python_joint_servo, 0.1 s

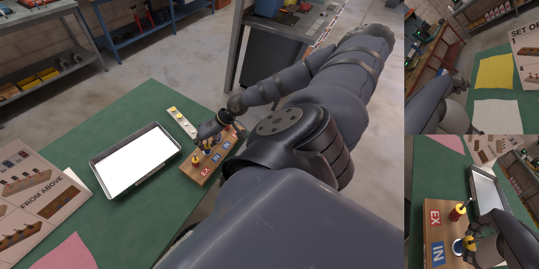R joints 41 97 -86 123 100 -18 -46, 307 -341 88, -2 0 -100, 61 79 -1, 22, tips 15 28 124, 24 64 125, 7 65 125, -10 43 56, -22 41 51. L joints 76 112 -68 119 73 -68 47, 370 560 341, 0 0 -100, -82 -57 0, 96, tips 15 12 123, 21 -106 124, 4 -106 125, -13 -107 122, -28 -104 102. Torso joints 824. Base. Head -50 55. Camera 97 -55 674, 37 -44 -82, -77 -64 0
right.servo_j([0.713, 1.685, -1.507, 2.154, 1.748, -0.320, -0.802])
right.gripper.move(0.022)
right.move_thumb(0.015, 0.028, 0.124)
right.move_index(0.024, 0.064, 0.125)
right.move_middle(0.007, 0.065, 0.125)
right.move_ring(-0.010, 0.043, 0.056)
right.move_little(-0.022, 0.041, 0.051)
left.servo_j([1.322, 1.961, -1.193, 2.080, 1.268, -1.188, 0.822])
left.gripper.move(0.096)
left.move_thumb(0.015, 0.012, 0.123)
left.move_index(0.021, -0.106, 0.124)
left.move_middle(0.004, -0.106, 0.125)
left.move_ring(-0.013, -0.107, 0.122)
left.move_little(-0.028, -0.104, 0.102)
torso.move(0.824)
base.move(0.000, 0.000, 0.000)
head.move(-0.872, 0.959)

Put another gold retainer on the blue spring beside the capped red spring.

right.servo_j([0.710, 1.681, -1.509, 2.151, 1.744, -0.316, -0.801])
right.gripper.move(0.007)
right.move_thumb(0.016, 0.037, 0.121)
right.move_index(0.023, 0.060, 0.124)
right.move_middle(0.006, 0.061, 0.124)
right.move_ring(-0.010, 0.043, 0.055)
right.move_little(-0.021, 0.041, 0.051)
